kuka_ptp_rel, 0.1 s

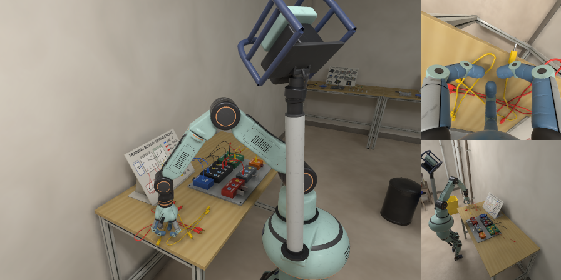R joints -34 37 103 -7 35 44, 400 287 873, 0 0 -100, 100 -8 0, 21, tips 0 -19 133, 16 9 132, -16 9 133. Torso joints 290. Base. Camera -203 926 1661, 48 -78 -39, -85 -53 0

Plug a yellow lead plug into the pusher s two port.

GRIP(22.9)
SET_middle({middle_x 0.0, middle_y -1.0, middle_z -0.8})
